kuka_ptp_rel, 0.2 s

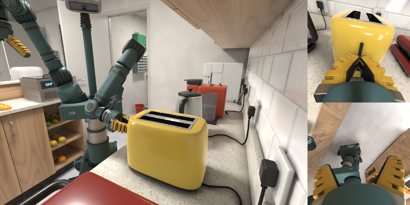R joints -15 5 -9 100 -20 78 10, 459 -244 391, 0 0 -100, 0 -100 0, 87. L joints 4 59 19 109 50 -94 145, 627 182 124, 68 69 -25, 71 -70 0, 0. Torso joints 185. Camera 1177 112 377, -92 28 -26, 29 96 0

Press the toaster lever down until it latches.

R: PTP_REL {A1 -0.03, A2 -0.16, A3 0.02, A4 0.12, A5 -0.03, A6 0.01, A7 0.04}
L: PTP_REL {A1 0.09, A2 1.22, A3 -0.47, A4 -0.41, A5 -0.57, A6 -0.22, A7 0.80}
